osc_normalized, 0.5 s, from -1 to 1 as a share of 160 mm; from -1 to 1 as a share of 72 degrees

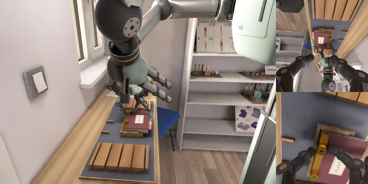R 566 -47 74, 0 0 -100, -96 -29 0, 22, tips 0 -22 145, 23 96 134, 0 18 146, -23 94 137. L 522 214 272, -1 -57 -82, 100 -2 0, 30, tips 0 25 145, 23 -103 129, 0 -23 146, -23 -102 129. Base. Camera 473 642 455, 7 -92 -38, -100 -7 0

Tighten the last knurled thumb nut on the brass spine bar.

[-0.001, -0.002, -0.003, -0.001, -0.003, 0.213, 0.96, 0.000, 0.037, -0.002, 0.000, 0.039, -0.031, 0.000, -0.034, 0.000, 0.000, 0.047, -0.045, 0.000, 0.000, 0.000, 0.000, 0.000, 0.000, 0.52, 0.000, 0.000, 0.000, 0.000, 0.000, 0.000, 0.000, 0.000, 0.000, 0.000, 0.000, 0.000, 0.000, 0.000, 0.000]
